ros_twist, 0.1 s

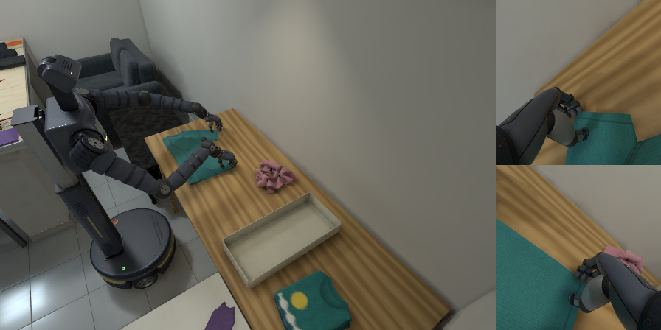R 669 -181 818, 0 0 -100, 100 8 0, 31, tips 15 24 124, 21 70 125, 4 70 125, -12 71 122, -27 73 109. L 742 160 818, 0 0 -100, -100 -8 0, 32, tips 15 -23 125, 21 -70 126, 4 -70 126, -13 -71 122, -28 -73 109. Base. Camera 265 -1228 1896, 33 64 -69, 89 -46 0

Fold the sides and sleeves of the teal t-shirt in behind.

right_twist: {linear: {x: 0.002, y: -0.001, z: -0.014}, angular: {x: 0.00, y: 0.00, z: 0.00}}
right_gripper: {position: 0.031}
right_thumb: {thumb_x: 0.000, thumb_y: 0.000, thumb_z: 0.000}
right_index: {index_x: 0.000, index_y: 0.000, index_z: 0.000}
right_middle: {middle_x: 0.000, middle_y: 0.000, middle_z: 0.000}
right_ring: {ring_x: 0.000, ring_y: 0.000, ring_z: 0.000}
right_little: {little_x: 0.000, little_y: 0.000, little_z: 0.000}
left_twist: {linear: {x: -0.001, y: -0.003, z: -0.008}, angular: {x: 0.00, y: 0.00, z: 0.00}}
left_gripper: {position: 0.031}
left_thumb: {thumb_x: 0.000, thumb_y: 0.000, thumb_z: 0.000}
left_index: {index_x: 0.000, index_y: 0.000, index_z: 0.000}
left_middle: {middle_x: 0.000, middle_y: 0.000, middle_z: 0.000}
left_ring: {ring_x: 0.000, ring_y: 0.000, ring_z: 0.000}
left_little: {little_x: 0.000, little_y: 0.000, little_z: 0.000}
cmd_vel: {linear: {x: 0.000, y: 0.000}, angular: {z: 0.00}}
